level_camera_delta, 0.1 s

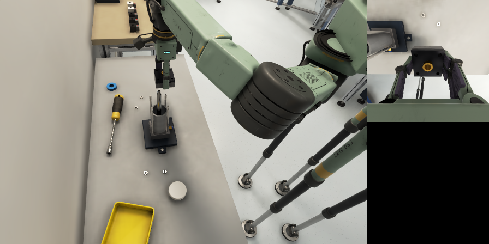R -24 464 553, 0 100 0, -20 0 98, 59. Base. Camera 584, 6 78 62, 100 -8 0

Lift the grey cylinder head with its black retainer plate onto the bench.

R501555501500500500492 B500500500
